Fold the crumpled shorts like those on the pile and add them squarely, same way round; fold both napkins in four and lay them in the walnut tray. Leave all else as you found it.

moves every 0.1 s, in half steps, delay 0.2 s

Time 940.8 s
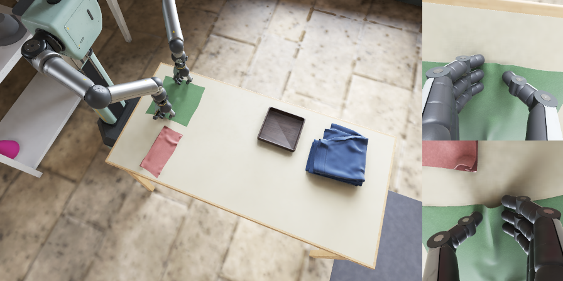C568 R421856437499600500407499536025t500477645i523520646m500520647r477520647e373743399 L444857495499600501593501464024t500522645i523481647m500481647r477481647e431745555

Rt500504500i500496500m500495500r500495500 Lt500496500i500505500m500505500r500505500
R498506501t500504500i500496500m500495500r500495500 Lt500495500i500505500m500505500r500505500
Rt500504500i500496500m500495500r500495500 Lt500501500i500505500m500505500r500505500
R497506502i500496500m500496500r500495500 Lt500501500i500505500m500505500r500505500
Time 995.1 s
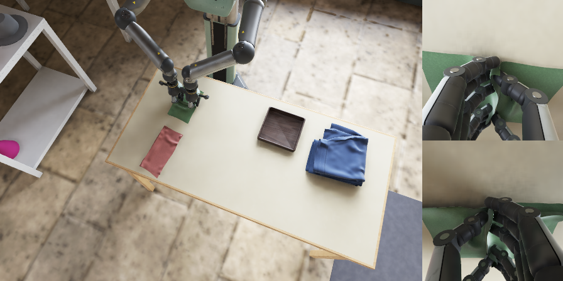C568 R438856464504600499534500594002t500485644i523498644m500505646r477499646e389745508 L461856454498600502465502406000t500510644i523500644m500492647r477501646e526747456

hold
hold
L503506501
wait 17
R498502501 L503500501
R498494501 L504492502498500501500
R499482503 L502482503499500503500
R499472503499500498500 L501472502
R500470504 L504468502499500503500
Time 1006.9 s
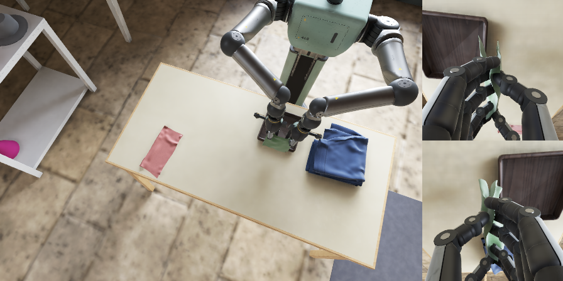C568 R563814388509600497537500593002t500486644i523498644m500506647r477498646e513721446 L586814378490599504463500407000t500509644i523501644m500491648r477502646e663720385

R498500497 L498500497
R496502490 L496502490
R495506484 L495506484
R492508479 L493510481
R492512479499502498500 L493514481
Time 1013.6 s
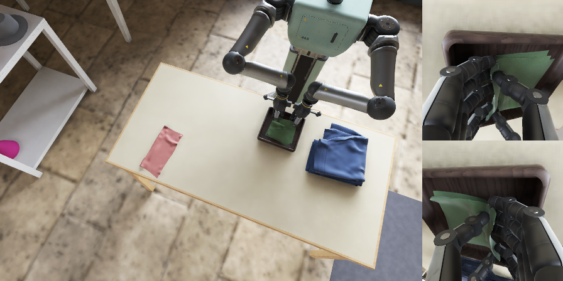C568 R580852428499596470538528588005t500486644i523507646m500509646r477505646e515748443 L603852419480595478465472410003t500511643i523493646m500490647r477495646e659747385

R501492506503500498500m500504500 L503492505503500498500
R501492506505500497500i500502500m500501500r500503500 L502492508
R504492507505500497500 L502492508504500500500i500499500
R505492511506498499500 L504492510506500499500
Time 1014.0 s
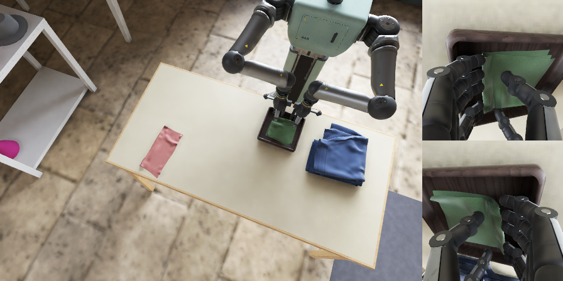C568 R580850429500596472538526589024t500479645i523519647m500520646r477520647e515747444 L604850419481596480465474410023t500521645i523481647m500481647r477481646e659746385

R506492513508498498500 L505490511508500498500
R506492513508500498500 L506490513510502496500
R506492513508500498500 L507492515509502495500
R508490516510500496500 L505490516507500496500
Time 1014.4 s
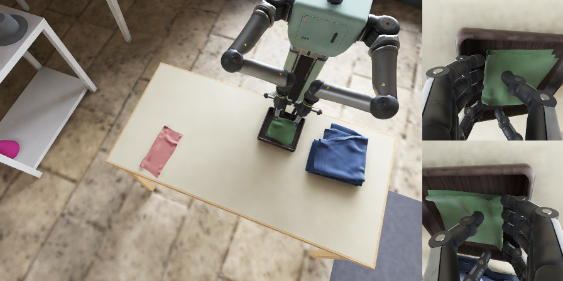C568 R581849431502597477538520590024t500478645i523520647m500520646r477520646e513746444 L604849421482597485465479409023t500522645i523480647m500480647r477480646e661745384

R506488517510500496500 L506488517508500498500
R505484516507500496500 L506484517510500496500
R506480513507500496500 L507482515510500496500
R505476511508498498500 L504476510508500498500
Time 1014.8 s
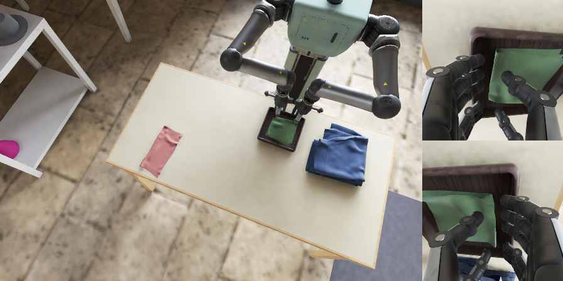C568 R582847434505599484538513592024t500478645i523520647m500520646r477520646e513745445 L606847425485599491464486408023t500522645i523480647m500480647r477480646e662743384

R502472508508498498500 L502470508508500498500
R503466505508500498500 L501466506507502496500
R502464503506500499500 L502466503505502497500e503470498
R501476502 L500476500
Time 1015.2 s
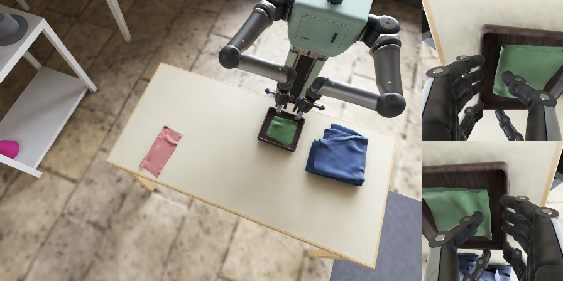C568 R583841436507599489538507592024t500478645i523520647m500520646r477520646e511741446 L606841427488599497463493407023t500522645i523480647m500480647r477480646e664740383

hold
hold
hold
hold
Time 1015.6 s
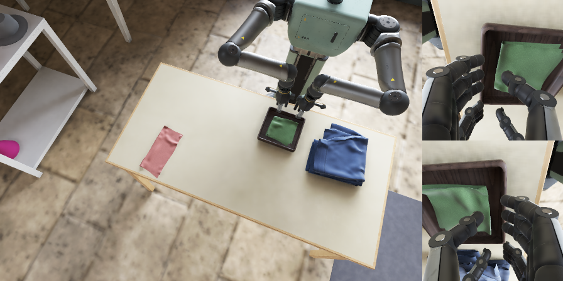C568 R583837436508599491538505593024t500478645i523520647m500520646r477520646e510738446 L606837427488599499463495407023t500522645i523480647m500480647r477480646e664735383

B501498500
B504493499
B508486497
B513478496
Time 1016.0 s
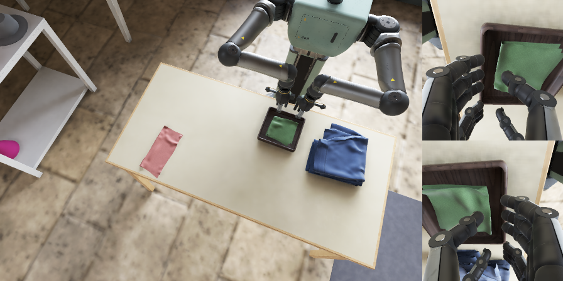C568 R583837436507599491538505593024t500478645i523520647m500520646r477520646e510738446 L606837426488599499463495407023t500522645i523480647m500480647r477480646e664735383

B518472494
B522465493
B525459492
B528453491
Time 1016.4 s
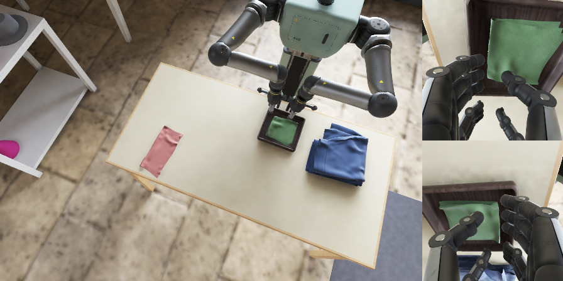C568 R570837435507599491539505592024t500478645i523520647m500520646r477520646e499738446 L593837425488599499461495408023t500522645i523480647m500480647r477480646e652735381

B530450490
B532446489
B534443489
B534442489
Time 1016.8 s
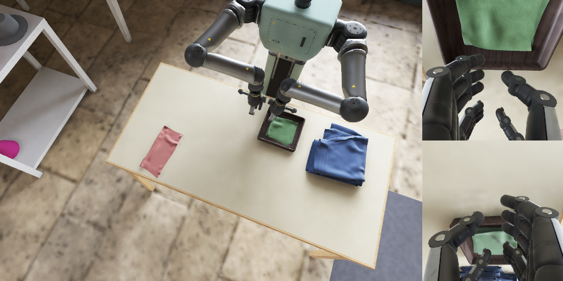C568 R543837433507599491542505591024t500478645i523520647m500520646r477520646e474738446 L566837422488599500458495409023t500522645i523480647m500480647r477480646e626735377

B535441488
B535441488
B535442489
B533444489
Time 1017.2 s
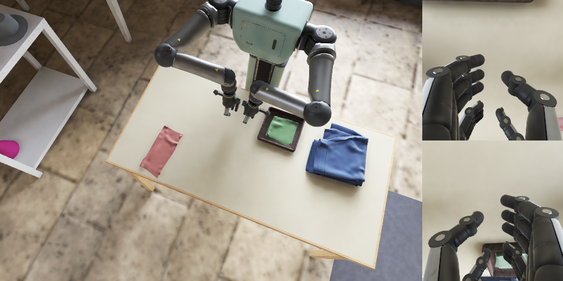C568 R510837431507599491545505589024t500478645i523520647m500520646r477520646e443738447 L533837420488599500455495411023t500522645i523480647m500480647r477480646e592735373

B532446489
B529451490
B527455491
B523462493
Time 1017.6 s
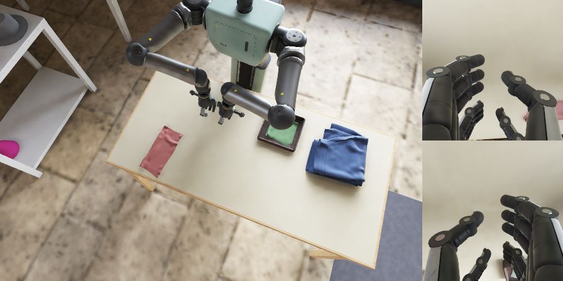C568 R479837431507599490548505588024t500478645i523520647m500520646r477520646e412738449 L501837419489599500452495412023t500522645i523480647m500480647r477480646e558735370

B520468494
B516474495
B512480496
B507488498
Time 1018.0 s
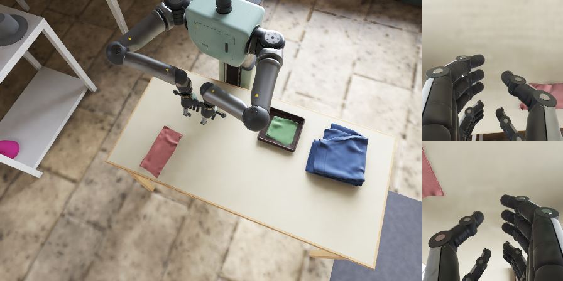C568 R459837432507599490550505587024t500478645i523520647m500520646r477520646e391738451 L481837419489599501450495413023t500522645i523480647m500480647r477480646e535735369

hold
hold
hold
hold
